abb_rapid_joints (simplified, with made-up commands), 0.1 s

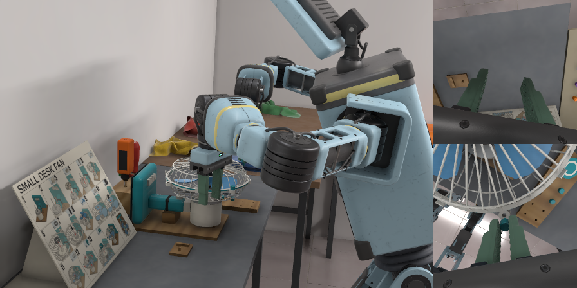R joints 119 41 -95 127 -85 87 -138, 370 -144 201, 0 0 -100, 70 -72 0, 12. L joints 117 70 -86 126 97 -96 -144, 383 315 232, 0 0 -100, 35 94 0, 46. Torso joints 452. Base. Camera 121 1691 734, 17 -95 -26, -98 -19 5
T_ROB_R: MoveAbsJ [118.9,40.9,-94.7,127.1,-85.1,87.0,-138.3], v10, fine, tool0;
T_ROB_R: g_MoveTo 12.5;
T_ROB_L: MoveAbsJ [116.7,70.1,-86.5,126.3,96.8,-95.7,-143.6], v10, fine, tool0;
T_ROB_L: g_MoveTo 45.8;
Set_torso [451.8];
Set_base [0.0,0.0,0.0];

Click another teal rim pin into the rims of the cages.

T_ROB_R: MoveAbsJ [118.4,40.9,-95.0,127.2,-85.9,86.7,-138.2], v20, fine, tool0;
T_ROB_R: g_MoveTo 6.5;
Set_base [0.1,0.0,0.0];
